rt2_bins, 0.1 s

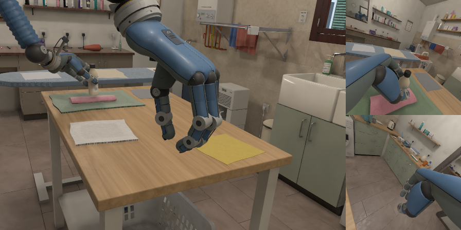R 729 -352 223, 0 0 -100, 54 -84 0, 29, tips 27 47 198, 37 102 200, 7 102 200, -22 102 194. L 812 633 123, 78 -7 -62, -17 -98 -10, 37, tips 26 -43 198, 37 -106 200, 7 -107 200, -22 -101 194. Camera 423 -839 448, 48 82 -31, 87 -48 7

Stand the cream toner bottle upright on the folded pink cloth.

0 128 128 128 128 128 128 207 128 128 128 128 128 128 128 128 128 128 128 128 128 128 124 128 128 128 217 128 128 128 128 128 128 128 128 128 128 128 128
